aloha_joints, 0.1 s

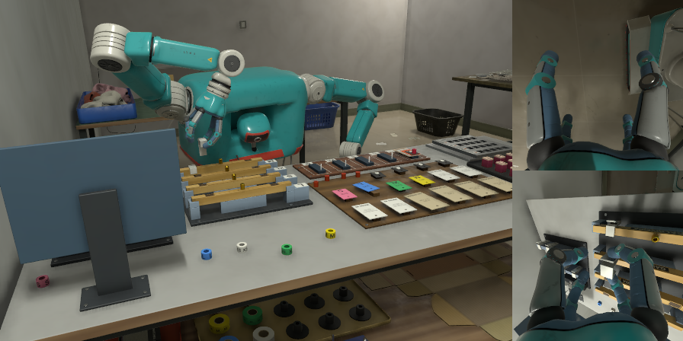R joints 129 71 -99 126 117 -105 39, 339 -297 962, -8 -47 -88, 82 48 -33, 42, tips 0 -27 123, 28 0 123, 0 28 123, -27 0 123. L joints -6 84 -51 134 -147 55 8, 147 399 545, 0 0 -100, 55 -83 0, 126, tips 0 73 123, 73 0 123, 0 -73 123, -73 0 123. Torso joints 284. Base. Camera 1358 -677 1241, -83 45 -33, 49 87 -4
[-0.113, 1.468, -0.895, 2.342, -2.574, 0.961, 0.134, 1.00, 0.000, 0.073, 0.123, 0.073, 0.000, 0.123, 0.000, -0.073, 0.123, -0.073, 0.000, 0.123, 2.253, 1.242, -1.729, 2.196, 2.044, -1.833, 0.674, 0.33, 0.000, -0.027, 0.123, 0.028, 0.000, 0.123, 0.000, 0.028, 0.123, -0.027, 0.000, 0.123, 0.284, 0.000, 0.000, 0.000]

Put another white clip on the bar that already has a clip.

[-0.113, 1.470, -0.894, 2.345, -2.574, 0.961, 0.136, 1.00, 0.000, 0.073, 0.123, 0.073, 0.000, 0.123, 0.000, -0.073, 0.123, -0.073, 0.000, 0.123, 2.281, 1.037, -1.695, 2.136, 2.148, -1.773, 0.810, 0.21, 0.000, -0.027, 0.124, 0.025, 0.000, 0.121, 0.000, 0.023, 0.122, -0.028, 0.000, 0.123, 0.283, 0.000, 0.000, 0.000]
